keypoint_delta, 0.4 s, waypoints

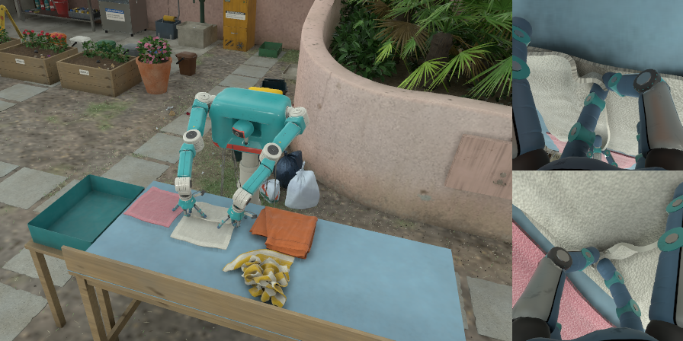R -271 1273 1551, 7 98 21, -24 22 -95, 1, tips 0 -7 122, 83 0 119, 0 7 122, -85 0 118. L -50 1270 1493, -20 94 29, 50 35 -79, 0, tips 0 14 121, 76 0 122, 0 6 123, -76 0 121. Base. Camera 2095, 3 54 84, 100 -5 0

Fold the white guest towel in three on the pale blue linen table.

R501500500499502495501500504t500511493i501500498m500484490r500500500 L504502498500499500500499500t500482489i500500500m500529473r500500500 B500500500
